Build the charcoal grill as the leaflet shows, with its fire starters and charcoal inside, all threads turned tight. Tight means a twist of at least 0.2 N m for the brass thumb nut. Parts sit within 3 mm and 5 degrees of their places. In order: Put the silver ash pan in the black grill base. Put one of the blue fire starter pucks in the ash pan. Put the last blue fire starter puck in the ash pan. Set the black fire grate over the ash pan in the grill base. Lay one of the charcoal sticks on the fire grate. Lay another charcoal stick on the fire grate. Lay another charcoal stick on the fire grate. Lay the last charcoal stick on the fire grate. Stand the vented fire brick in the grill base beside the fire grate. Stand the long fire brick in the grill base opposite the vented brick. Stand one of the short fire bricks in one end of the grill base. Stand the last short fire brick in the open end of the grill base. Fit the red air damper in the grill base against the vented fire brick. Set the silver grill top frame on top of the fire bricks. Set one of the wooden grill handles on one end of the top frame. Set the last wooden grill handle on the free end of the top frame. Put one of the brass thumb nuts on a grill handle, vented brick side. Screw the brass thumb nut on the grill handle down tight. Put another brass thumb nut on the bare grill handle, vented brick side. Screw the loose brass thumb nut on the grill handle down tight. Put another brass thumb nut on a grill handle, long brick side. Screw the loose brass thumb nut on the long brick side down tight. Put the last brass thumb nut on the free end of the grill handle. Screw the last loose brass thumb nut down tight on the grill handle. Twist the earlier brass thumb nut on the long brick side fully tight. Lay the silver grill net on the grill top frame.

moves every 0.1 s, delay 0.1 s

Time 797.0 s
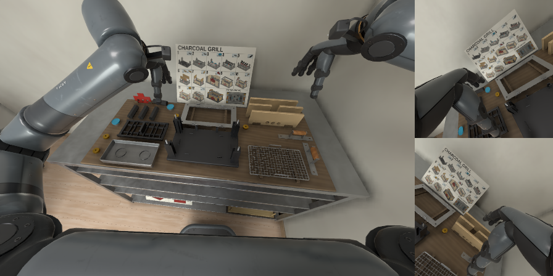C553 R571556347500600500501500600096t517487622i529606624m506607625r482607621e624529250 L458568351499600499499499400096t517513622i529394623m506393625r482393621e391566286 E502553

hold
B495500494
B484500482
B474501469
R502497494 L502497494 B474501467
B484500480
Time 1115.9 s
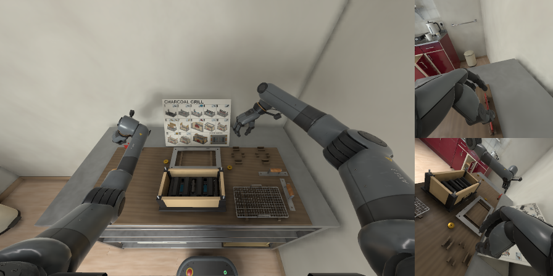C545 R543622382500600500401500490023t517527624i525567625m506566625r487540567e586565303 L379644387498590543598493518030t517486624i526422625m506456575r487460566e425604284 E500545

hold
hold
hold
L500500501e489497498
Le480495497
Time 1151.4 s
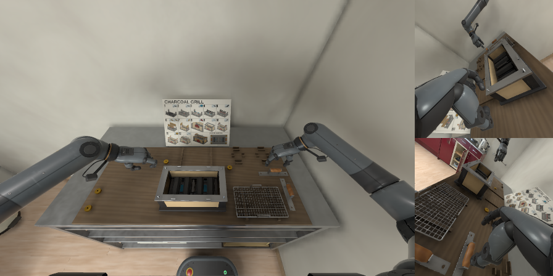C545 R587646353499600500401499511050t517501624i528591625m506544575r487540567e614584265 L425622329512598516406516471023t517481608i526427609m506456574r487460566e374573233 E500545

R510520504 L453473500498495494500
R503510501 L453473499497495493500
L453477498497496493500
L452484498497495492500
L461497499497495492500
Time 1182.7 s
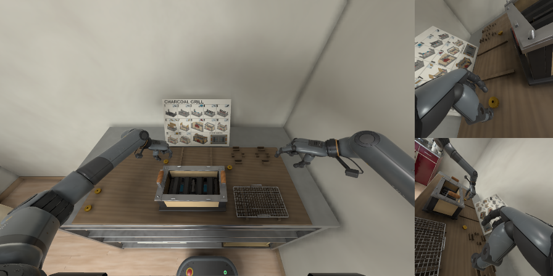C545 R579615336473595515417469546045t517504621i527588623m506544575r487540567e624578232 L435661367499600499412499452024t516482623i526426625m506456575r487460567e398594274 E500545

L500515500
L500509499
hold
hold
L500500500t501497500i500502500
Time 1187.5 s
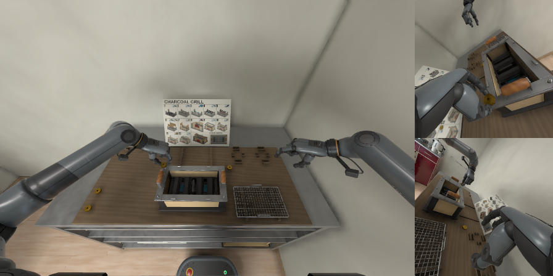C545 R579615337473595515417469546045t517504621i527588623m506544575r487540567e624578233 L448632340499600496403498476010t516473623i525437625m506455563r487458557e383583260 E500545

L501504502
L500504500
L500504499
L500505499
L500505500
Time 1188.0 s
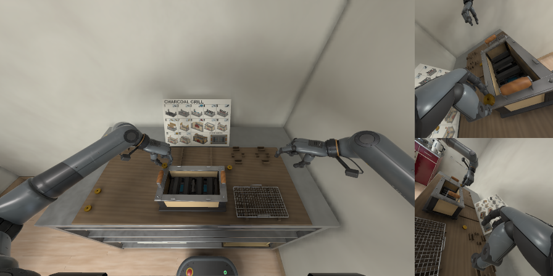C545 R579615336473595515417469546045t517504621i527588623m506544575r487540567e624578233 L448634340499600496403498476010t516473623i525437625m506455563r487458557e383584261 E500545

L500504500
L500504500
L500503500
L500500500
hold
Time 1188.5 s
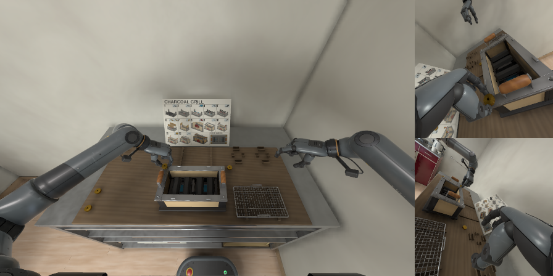C545 R579615337473595516417469546045t517504621i527588623m506544575r487540567e624578233 L448635340499600496403498476010t516473623i525438624m506455563r487458557e384584261 E500545

L500500500
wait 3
Li499508498r500499500
Lt501496499i500503499
Lt500501500i500499500r500501500
Lt500501500r500501500
Lt500502500i500499500
Lt500502500i500498500
Lt500503500i500497500
hold
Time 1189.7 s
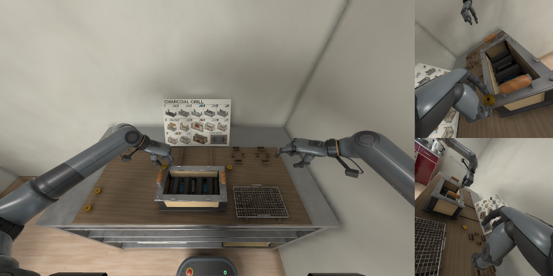C545 R579616336473595515417469546045t517504621i527588623m506544575r487540567e624578232 L448635340499600496403498476014t516476623i525435625m506455563r487458557e383584261 E500545

Lt500501500i500496500m500501504r500501503
Lm500500506r500501505
Lt501500500i500497500m500500506r500500506
L499500499501500500500m500500506r500501506
L498501498503500500500m500501505r500501505
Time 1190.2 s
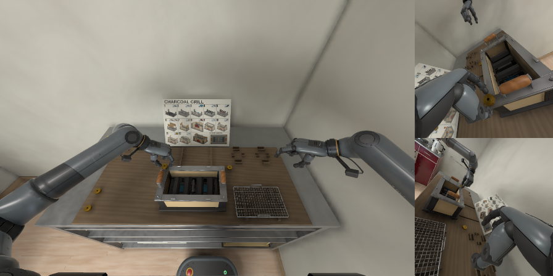C545 R579616336473595515417469546045t517504621i527588623m506544575r487540567e624578232 L448635340499600496403498476018t516478623i526431625m506455570r487459562e383584260 E500545

L498501504503500500500m500501504
L499501512
L493500514
L484500510m500500501
L486500497
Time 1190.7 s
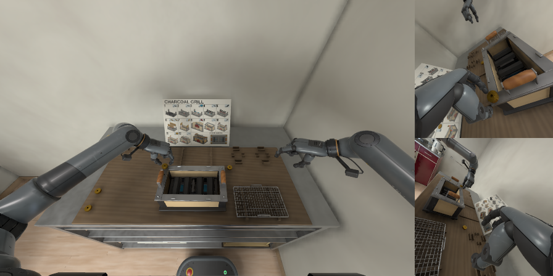C545 R579616336473595515417469546045t517504621i527588623m506544575r487540567e624578232 L445635344499600499403499476018t517478623i526430625m506456574r487460566e384584261 E500545

L496500483
L500499476
L499500472t500500501
L510501477500501501500i499509499
R498498498 L527500489i499512499
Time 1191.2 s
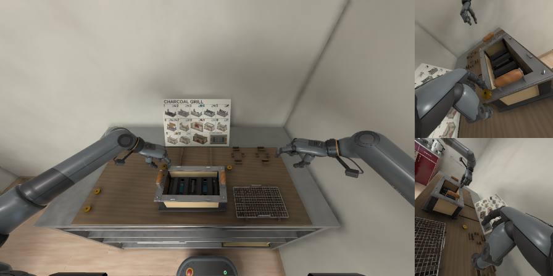C545 R579616336473595515417469546045t517504621i527588623m506544575r487540567e623578232 L443635335499600499403499475022t517478623i526423625m506456575r487460566e379582253 E500545

L526500505
R501501502 L512500519i500501500
L503501525i500498500
L503500527t496495499
L492500520t496490498
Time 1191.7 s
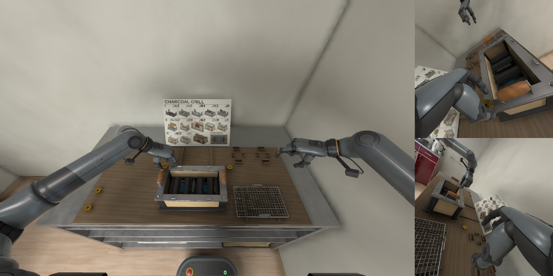C545 R580615337473595516417469546045t517504621i527588623m506544575r487540567e624578233 L451636341498600499403498476026t518486625i526431625m506456575r487460566e386586263 E500545

R501501500 L473500509t498489498
R501500499 L472500494t500497499
R498499499 L487500481t501501500
R498498499 L497500475t501502501
L498501473
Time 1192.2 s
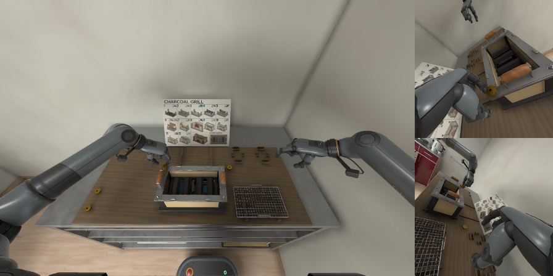C545 R580616336473595515417469546045t517504621i527588623m506544575r487540567e624578232 L443635340499600500403499476020t516477623i526424626m506456575r487460566e382583257 E500545

R500500499 L509501479i499509499
L526500490i499511499
L526500505
L512500518i500501500
R502501501 L504500525i500498500
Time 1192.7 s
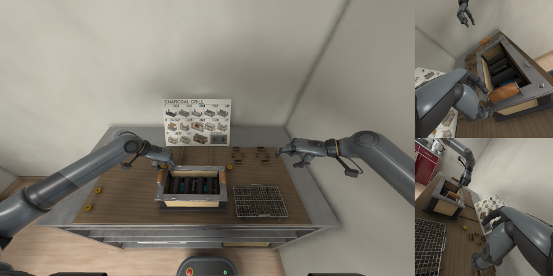C545 R579615337473595516417469546045t517504621i527588623m506544575r487540567e624578233 L451636336498600499403498476019t518480624i525432625m506456575r487460566e383585259 E500545

L504499527
L506500519t497490499
L505500509t499490498
Lt500497499
L499499499t501501500
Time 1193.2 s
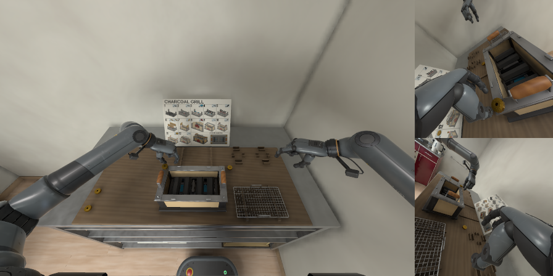C545 R579616336473595515417469546045t517504621i527588623m506544575r487540567e623578232 L452636344498600499403498476016t516476623i526430625m506456575r487460566e386587264 E500545

hold
hold
L480501500
L465500499
L474500490
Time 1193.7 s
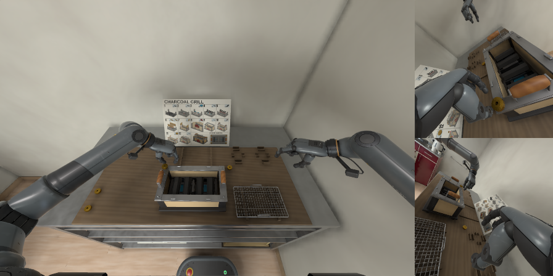C545 R579616336473595515417469546045t517504621i527588623m506544575r487540567e623578232 L446636344498600499403498476018t517477623i526430625m506456575r487460566e384585261 E500545

L492500480
L499500475
L501501473e489491482
R500499498 L515500481i499511499
R497498499 L529500493i499511499
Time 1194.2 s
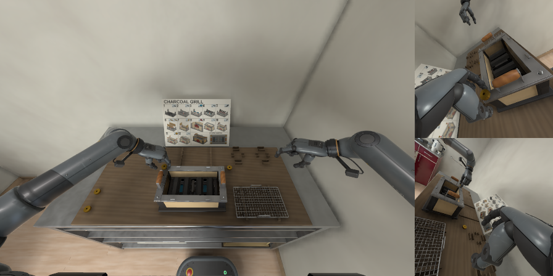C545 R579616336473595515417469546045t517504621i527588623m506544575r487540567e623578232 L444635335498600500403498476020t517477623i526425625m506456575r487460566e379582254 E500545

L523500509i500504500
R501501502 L508500522i500499500
L502500527
L501500526t495494499
R501501500 L487500517t496490499
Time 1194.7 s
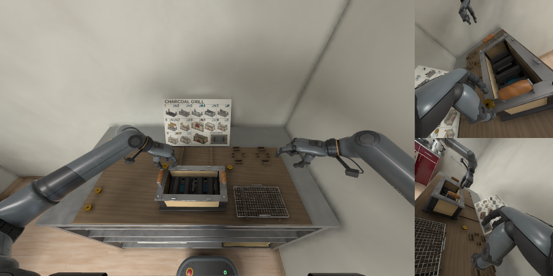C545 R580615337473595516417469546045t517504621i527588623m506544575r487540567e624578233 L451635342498600499403498476025t518485624i526430625m506456575r487460566e386586264 E500545

R502501500 L470500505t499491499
L476500490t501498500
R498498499 L491500479t501501500
L498500474
L500501474
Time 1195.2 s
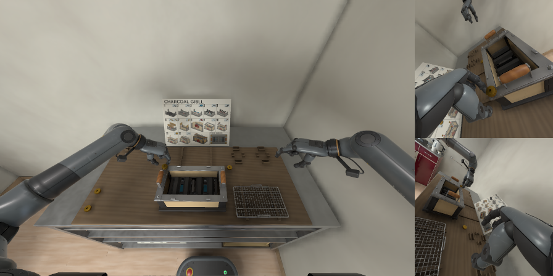C545 R580615336473595515417469546045t517504621i527588623m506544575r487540567e624578232 L444635340499600500403499476021t516477623i526422626m506456575r487460566e381583256 E500545

R499500499 L514501482i499511499
L528500494i499511499
L523500509i499504499
R501501501 L509500521i500499500
R502501501 L503500526
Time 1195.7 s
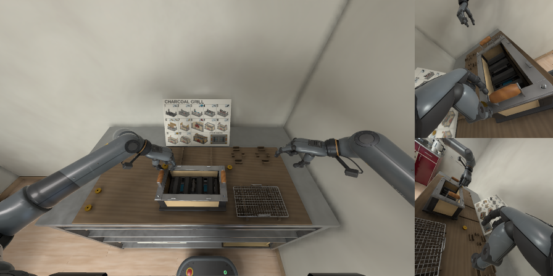C545 R579615337473595516417469546045t517504621i527588623m506544575r487540567e624578233 L452636337498600499403498476020t520481624i525433624m506456575r487460566e383585260 E500545

L503500526t496493500
R501500501 L496500515t497489499
R502500500 L487500502t499490499
L486500489t500498500
R499499499 L493499482t501501500
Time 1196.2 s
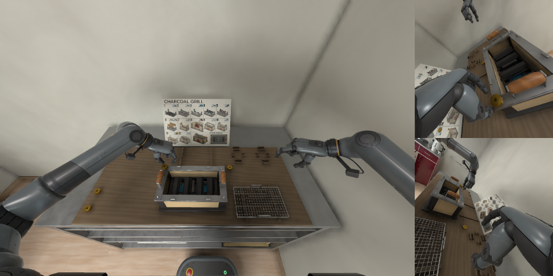C545 R580615336473595515417469546045t517504621i527588623m506544575r487540567e623578232 L448636343498600499403498476015t516475623i526430625m506456575r487460566e384585261 E500545

L497499488
L500500497
R500501501 L501501501t500501500
hold
hold
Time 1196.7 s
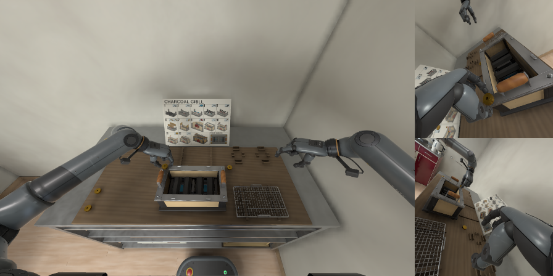C545 R579615336473595515417469546045t517504621i527588623m506544575r487540567e623578232 L447636339498600499403498476017t517477623i526430625m506456575r487460566e382584258 E500545

hold
hold
hold
L500500509
L498499515500500499500
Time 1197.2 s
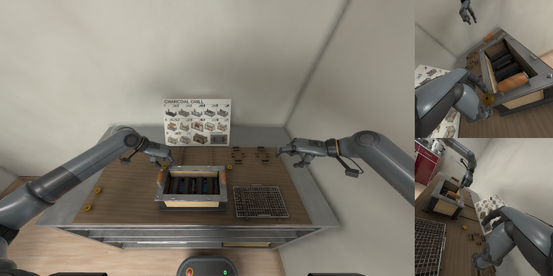C545 R579615336473595515417469546045t517504621i527588623m506544575r487540567e624578232 L447636339498600499403498476017t517477623i526430625m506456575r487460566e383584260 E500545

L490499513
R500500500 L483500506
L488500493
L498500481
L501500475
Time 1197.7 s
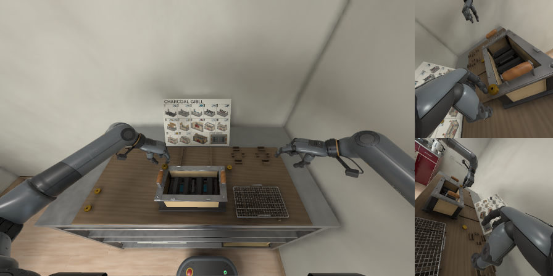C545 R580615336473595515417469546045t517504621i527588623m506544575r487540567e624578232 L442635342500600500403500476018t517477623i526429625m506456575r487460566e382583258 E500545

L502501470e489490481
L514500479i499510499
L528500493i499511499
R498500501 L522500510i500504499
L508500522i500499500
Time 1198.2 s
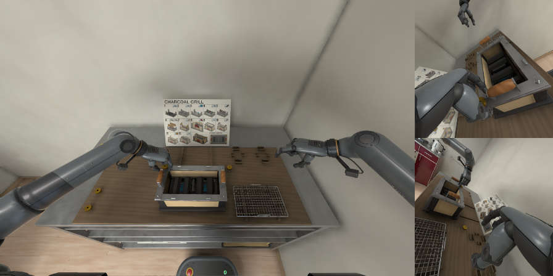C545 R580615337473595516417469546045t517504621i527588623m506544575r487540567e624578233 L451636335500600500403499476017t517478623i525432625m506456575r487460566e382584258 E500545

L503500526
R501500500 L502500525
L486500517t497490499
R502500500 L470500505t499491499
L476500490t500498500
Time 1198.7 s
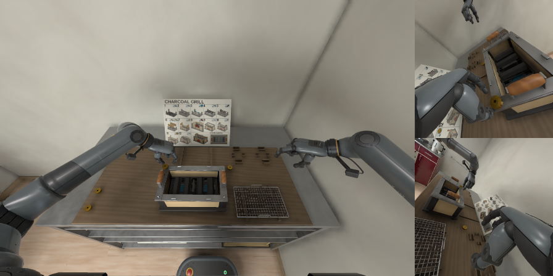C545 R579616336473595515417469546045t517504621i527588623m506544575r487540567e623578232 L447636344499600499403499476018t516478623i526430625m506456575r487460566e384584261 E500545

R498499499 L491500479t501501500
L498500474
L501501473
L514500481i499511499
L528500494i499511498
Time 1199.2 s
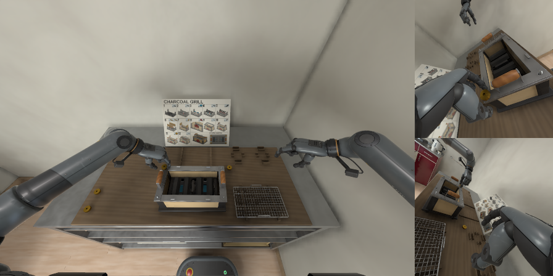C545 R579616336473595515417469546045t517504621i527588623m506544575r487540567e623578232 L444636334499600500403499476020t517477623i526425625m506456575r487460566e379582253 E500545

L522500510i500504499
L509500521i500499500
L503500526
L504500526t496494500
R501500500 L506500517t497490499
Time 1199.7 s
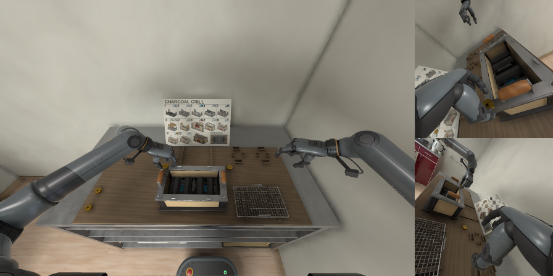C545 R580615337473595516417469546045t517504621i527588623m506544575r487540567e624578233 L451636342499600499403499476025t518485624i526431624m506456575r487460566e386586264 E500545

Lt499490499
R501500499 Lt500497500
R499499499 Lt501501500
hold
L498501501
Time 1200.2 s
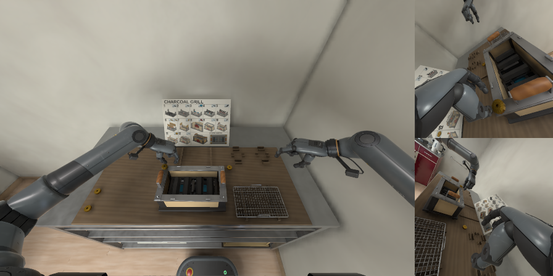C545 R579615337473595516417469546045t517504621i527588623m506544575r487540567e624578233 L452636344499600499403499476017t516476623i526430625m506456575r487460566e386586265 E500545

L489501501
L471500500
L469499494
L485500484
L497500477
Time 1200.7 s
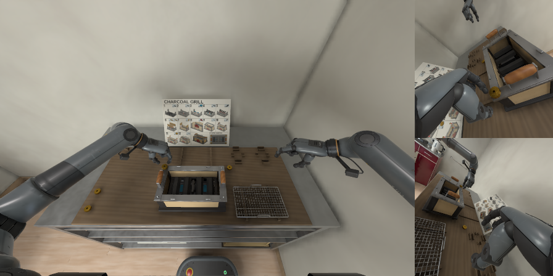C545 R579615336473595515417469546045t517504621i527588623m506544575r487540567e624578232 L443636343499600500403499476018t517477623i526430625m506456575r487460566e382583259 E500545

L499501473i500502500
L507501475i499509499
L523500485i499513499
R497499500 L527500501i499509499
R500501502 L515501517i500501500
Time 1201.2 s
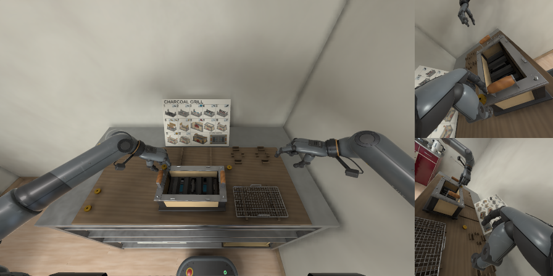C545 R579615337473595516417469546045t517504621i527588623m506544575r487540567e624578234 L449636334499600500403499476017t517478623i526431625m506456575r487460566e382584257 E500545

L505501526i500498500
L504499527
L496500521t496492499
R501500500 L476500511t498490499i500499500
L470500498
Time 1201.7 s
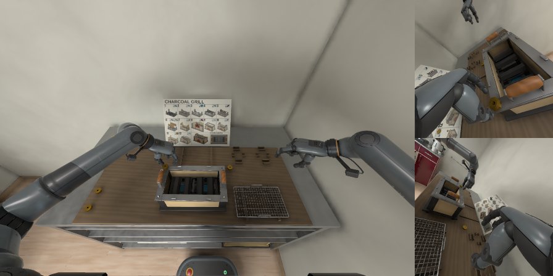C545 R580616336473595515417469546045t517504621i527588623m506544575r487540567e624578232 L449636344499600499403499476019t516479623i526430625m506456575r487460566e385585262 E500545

R498499499 L484500484t501499500
L496500476t501501500e488490482
L498500473e488489480
L502501477i499509499
R499499498 L509500489i499513499
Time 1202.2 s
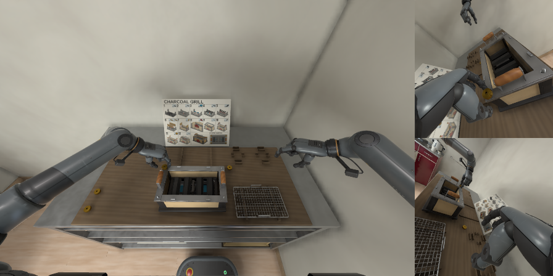C545 R579616336473595515417469546045t517504621i527588623m506544575r487540567e623578232 L443636335499600500403499476020t517477623i526424625m506456575r487460566e379581253 E500545

L512500503i499511499
L508501515i500503500
R501501502 L504501517i500498500
Li500497500
hold
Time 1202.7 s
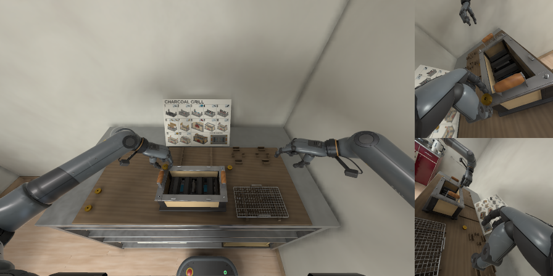C545 R579616336473595515417469546045t517504621i527588623m506544575r487540567e623578232 L447636339499600499403499476017t517477623i526431625m506456575r487460566e382584258 E500545

hold
hold
R500500500
hold
hold
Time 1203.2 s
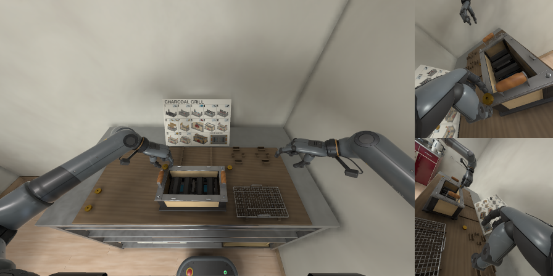C545 R579616336473595515417469546045t517504621i527588623m506544575r487540567e624578232 L447636339499600499403499476017t517477623i526430625m506456575r487460566e382584258 E500545

hold
hold
hold
L501500500
hold
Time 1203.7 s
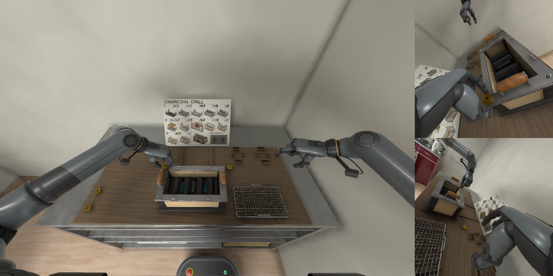C545 R579616336473595515417469546045t517504621i527588623m506544575r487540567e624578232 L447636339499600499403499476017t517477623i526430625m506456575r487460566e382584259 E500545

hold
L500499509
L499500516500499500500
L491500515
L484500507
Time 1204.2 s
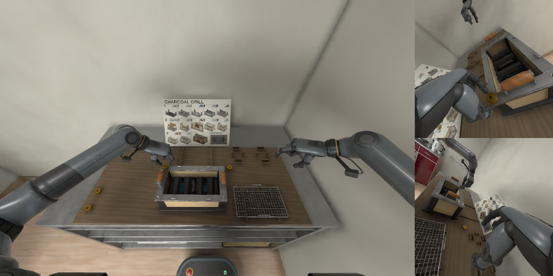C545 R579616336473595516417469546045t517504621i527588623m506544575r487540567e624578232 L447636343499600499403499475017t517477623i526430625m506456575r487460566e384584262 E500545

L489500493
L497500480
L500499475
L501501473
L514500482i499510499
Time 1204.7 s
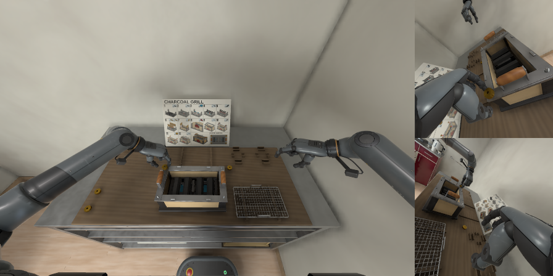C545 R579616336473595515417469546045t517504621i527588623m506544575r487540567e623578232 L444636337500600500403499475021t517477623i526422626m506456575r487460566e380582254 E500545

R498499499 L529500494i499510499
R499500501 L524500509i500503500
L508500521i500499500
L502500527
L501500527
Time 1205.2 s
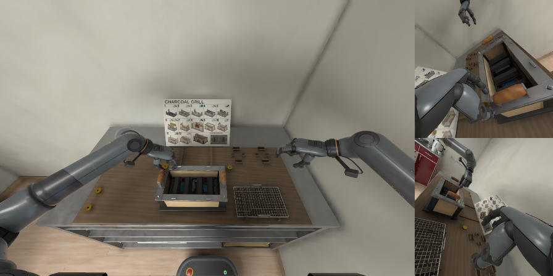C545 R579616337473595516417469546045t517504621i527588623m506544575r487540567e624578233 L451636339499600498403499475025t524485624i526431625m506456575r487460566e384585262 E500545

R501501502 L487500520t494489499
L474500507t496487499
R501500499 L478500491t499496500
R498498497 L492499478t500501500
L498499474
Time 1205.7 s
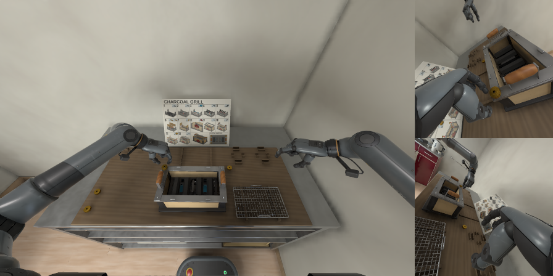C545 R579616336473595515417469546045t517504621i527588623m506544575r487540567e624578232 L444636341500600500403500475017t516476623i526427625m506456575r487460566e382583258 E500545

L500501476t501502500
R500500501 L512502484i499508499
L524500496i499507499
L519500509i500502500
R501501500 L507500519
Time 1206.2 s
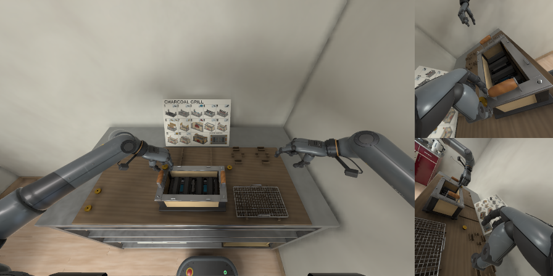C545 R579615337473595516417469546045t517504621i527588623m506544575r487540567e624578233 L451636335499600499403499475018t517478623i526431625m506456575r487460566e382584258 E500545

L503500525i500499500
L503499524t497494500i500499500
L497499515t496490499
R502501501 L489500502t499491499
L489500491t500498500
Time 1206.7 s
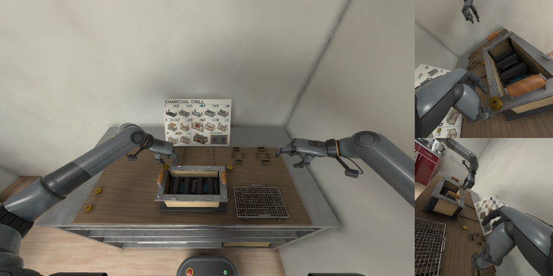C545 R579616336473595515417469546045t517504621i527588623m506544575r487540567e623578232 L450636343499600499403499475018t516478624i526430625m506456575r487460566e385585262 E500545

R499498498 L494500484e491493488
L497499488t501502500
L499500496500499500500
L501500501500493500500
R500501501 L500500501500486500500
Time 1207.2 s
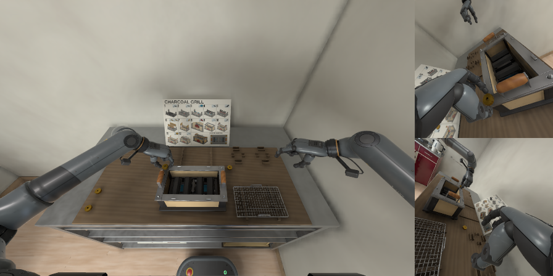C545 R580616336473595516417469546045t517504621i527588623m506544575r487540567e624578232 L447636339499600500404499473018t517477623i526430625m506456575r487460566e382583258 E500545

L499500499500483500500
L499499498500483500500
L499499499500483500500
L500500500500482500500
L500501500500482500500
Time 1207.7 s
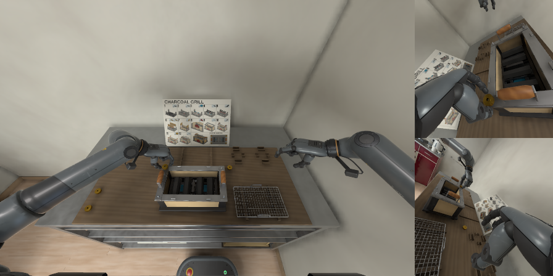C545 R579616337473595516417469546045t517504621i527588623m506544575r487540567e624578233 L447636339499600499416499445018t517478623i526430625m506456575r487460566e380584252 E500545

L500501499500484500500
L500499499501490500500
hold
L500500500
hold
